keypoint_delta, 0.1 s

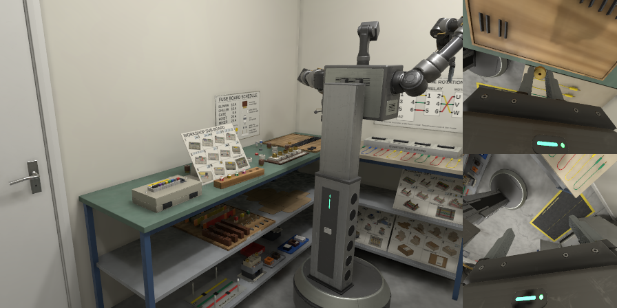R 1137 103 1947, 0 100 0, 97 0 26, 110. L 705 501 2588, 1 100 1, 60 -1 80, 24. Base. Camera 635, 0 25 97, 100 1 0

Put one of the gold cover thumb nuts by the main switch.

R500500500 L492490446481501484516500517 B500500500
